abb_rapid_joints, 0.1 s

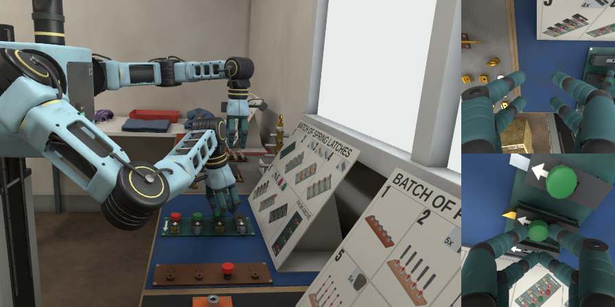R joints 47 17 -62 100 -140 96 135, 462 -7 48, 22 9 -97, -35 94 0, 18, tips 18 -17 131, 19 17 131, -19 6 127, -19 -5 127. L joints 93 45 -87 94 -88 95 -40, 507 197 189, 0 -1 -100, 0 -100 1, 30, tips 19 23 131, 19 -23 131, -19 -23 131, -19 23 131. Torso joints 664. Base. Camera 371 -888 419, 11 97 -24, 99 -10 4
T_ROB_R: MoveAbsJ [46.9,17.0,-62.4,100.5,-139.7,96.2,134.7], vmax, fine, tool0;
T_ROB_R: g_MoveTo 18.1;
T_ROB_R: Set_thumb [18.2,-17.0,130.6];
T_ROB_R: Set_index [18.6,17.3,131.2];
T_ROB_R: Set_middle [-18.6,6.3,127.1];
T_ROB_R: Set_ring [-18.6,-5.0,127.1];
T_ROB_L: MoveAbsJ [92.8,44.7,-86.6,93.9,-87.6,94.8,-40.4], vmax, fine, tool0;
T_ROB_L: g_MoveTo 29.6;
T_ROB_L: Set_thumb [18.5,23.0,131.0];
T_ROB_L: Set_index [18.6,-22.8,130.9];
T_ROB_L: Set_middle [-18.6,-23.1,131.1];
T_ROB_L: Set_ring [-18.6,22.9,130.8];
Set_torso [664.1];
Set_base [0.0,0.0,0.0];

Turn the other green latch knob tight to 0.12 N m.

T_ROB_R: MoveAbsJ [47.5,16.8,-63.4,100.6,-140.8,97.0,141.2], vmax, fine, tool0;
T_ROB_R: g_MoveTo 3.5;
T_ROB_R: Set_thumb [18.4,-1.6,124.8];
T_ROB_R: Set_index [16.6,-7.7,120.2];
T_ROB_R: Set_middle [-18.6,-4.5,121.0];
T_ROB_R: Set_ring [-18.6,5.2,121.1];
T_ROB_L: MoveAbsJ [92.8,44.8,-86.6,94.0,-87.6,94.8,-40.4], vmax, fine, tool0;
T_ROB_L: g_MoveTo 29.9;
T_ROB_L: Set_thumb [18.5,23.8,131.3];
T_ROB_L: Set_index [18.6,-22.9,130.8];
T_ROB_L: Set_middle [-18.6,-23.5,131.2];
Set_base [-0.1,0.0,0.0];
